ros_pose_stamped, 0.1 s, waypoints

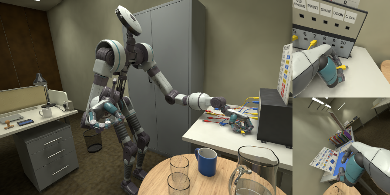R 536 -618 1040, 93 -16 -34, -17 -99 1, 6, tips 24 39 133, 26 77 136, 9 54 93. L 887 63 786, 22 -66 -72, -95 -31 0, 0, tips 24 -45 133, 27 -74 136, 9 -56 79. Base. Camera 909 -915 1251, -58 77 -24, 81 59 -7
right_pose: {position: {x: 0.5363, y: -0.6176, z: 1.0398}, orientation: {x: 0.816, y: -0.067, z: 0.572, w: 0.051}}
right_gripper: {position: 0.0065}
right_thumb: {thumb_x: 0.0242, thumb_y: 0.0388, thumb_z: 0.1333}
right_index: {index_x: 0.0263, index_y: 0.0773, index_z: 0.1357}
right_middle: {middle_x: 0.0089, middle_y: 0.0540, middle_z: 0.0928}
left_pose: {position: {x: 0.8865, y: 0.0632, z: 0.7856}, orientation: {x: 0.750, y: -0.543, z: 0.306, w: 0.221}}
left_gripper: {position: 0.0000}
left_thumb: {thumb_x: 0.0236, thumb_y: -0.0446, thumb_z: 0.1331}
left_index: {index_x: 0.0267, index_y: -0.0738, index_z: 0.1362}
left_middle: {middle_x: 0.0087, middle_y: -0.0557, middle_z: 0.0786}
base: {forward: 0.0000, left: 0.0000, turn_left: 0.000}

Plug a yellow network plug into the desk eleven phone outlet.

right_pose: {position: {x: 0.5366, y: -0.6176, z: 1.0407}, orientation: {x: 0.816, y: -0.069, z: 0.572, w: 0.052}}
right_gripper: {position: 0.0066}
right_thumb: {thumb_x: 0.0242, thumb_y: 0.0386, thumb_z: 0.1333}
right_index: {index_x: 0.0260, index_y: 0.0765, index_z: 0.1359}
right_middle: {middle_x: 0.0089, middle_y: 0.0540, middle_z: 0.0929}
left_pose: {position: {x: 0.8777, y: 0.1010, z: 0.8543}, orientation: {x: 0.802, y: -0.469, z: 0.321, w: 0.184}}
left_thumb: {thumb_x: 0.0268, thumb_y: -0.0628, thumb_z: 0.1226}
left_index: {index_x: 0.0311, index_y: -0.0548, index_z: 0.1254}
left_middle: {middle_x: 0.0087, middle_y: -0.0555, middle_z: 0.0786}
base: {forward: 0.0000, left: 0.0000, turn_left: -0.001}
